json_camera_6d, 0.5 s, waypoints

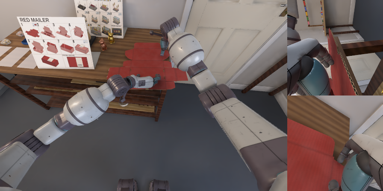R 148 -331 857, -1 58 81, 27 -78 56, 31, tips 25 23 133, 24 95 136, 9 54 93. L 26 -116 732, 16 -43 89, -99 -7 14, 97, tips 12 2 152, 23 -114 154, 6 -116 154. Base. Camera 1345, 0 -54 -84
{"right": {"position": [0.148, -0.331, 0.857], "rotation": [-0.963, -0.226, 0.144, 0.268, -0.783, 0.562], "gripper": 0.031, "thumb": [0.025, 0.023, 0.133], "index": [0.024, 0.095, 0.136], "middle": [0.009, 0.054, 0.093]}, "left": {"position": [0.026, -0.116, 0.732], "rotation": [0.001, 0.899, 0.438, -0.988, -0.067, 0.140], "gripper": 0.097, "thumb": [0.012, 0.002, 0.152], "index": [0.023, -0.114, 0.154], "middle": [0.006, -0.116, 0.154]}, "base": [0.000, 0.000, 0.000]}

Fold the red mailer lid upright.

{"right": {"position": [0.147, -0.336, 0.837], "rotation": [-0.965, -0.221, 0.137, 0.260, -0.794, 0.550], "gripper": 0.016, "thumb": [0.024, 0.023, 0.134], "index": [0.026, 0.082, 0.131], "middle": [0.009, 0.054, 0.093]}, "left": {"position": [0.027, -0.110, 0.743], "rotation": [-0.015, 0.906, 0.422, -0.989, -0.076, 0.128], "gripper": 0.095, "thumb": [0.021, -0.001, 0.154], "index": [0.030, -0.116, 0.154], "middle": [0.006, -0.116, 0.154]}, "base": [0.000, 0.000, 0.000]}
